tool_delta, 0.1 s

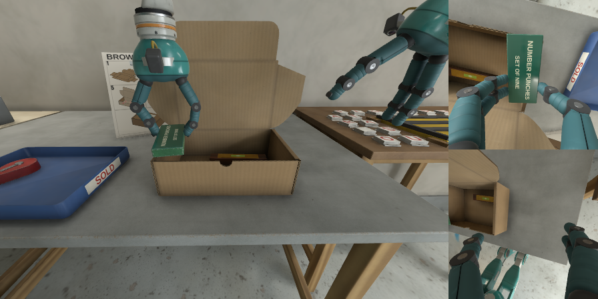R 251 57 293, -34 93 16, 94 31 17, 126, tips 0 -75 145, 12 75 147, -12 74 147. L -106 108 317, 0 100 1, -99 0 -16, 45, tips 0 31 145, 12 -31 147, -12 -30 146. Base. Head 0 26. Camera 219, 0 44 90, 100 0 0

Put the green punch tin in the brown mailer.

R500500500500500500500t500501500i500500500m500500500 L491459535500500499485t500484496i500513497m500513497 E500500
